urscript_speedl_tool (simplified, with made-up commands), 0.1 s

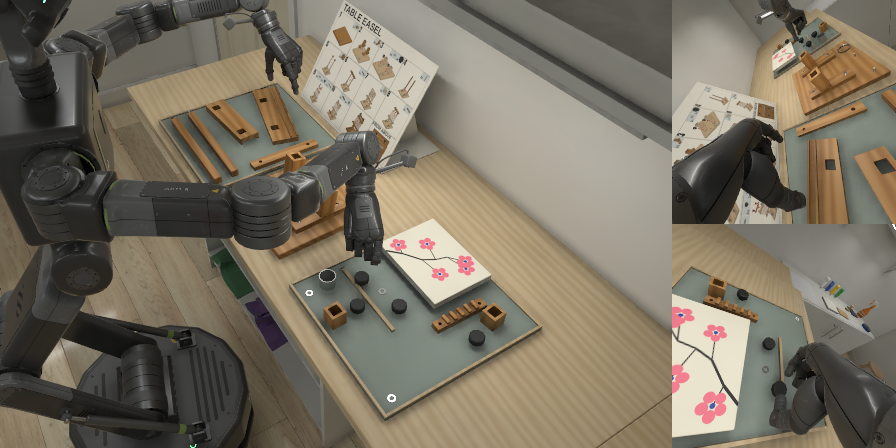R 71 940 867, 3 100 1, 11 0 -99, 16, tips 17 24 107, 17 68 108, 6 43 74, -10 40 66, -22 39 60. L -141 874 1420, 0 100 0, -72 0 69, 56, tips 15 2 124, 15 -95 125, 6 -44 74, -10 -40 66, -22 -39 60. Base. Camera 1887, 0 70 71, 100 0 0

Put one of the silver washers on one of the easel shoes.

right: speedl(in_tool([0.043, 0.113, 0.065, -0.05, -0.09, 0.17]), a=5)
right: rq_move(218)
right: set_thumb([0.000, 0.000, 0.000])
right: set_index([0.000, 0.021, 0.008])
right: set_middle([0.000, 0.000, 0.000])
right: set_ring([0.000, 0.000, 0.000])
right: set_little([0.000, 0.000, 0.000])
left: speedl(in_tool([0.000, 0.000, 0.000, 0.00, 0.00, 0.00]), a=5)
left: rq_move(106)
left: set_thumb([0.000, 0.000, 0.000])
left: set_index([0.000, 0.000, 0.000])
left: set_middle([0.000, 0.000, 0.000])
left: set_ring([0.000, 0.000, 0.000])
left: set_little([0.000, 0.000, 0.000])
set_base([0.000, 0.000, 0.00])
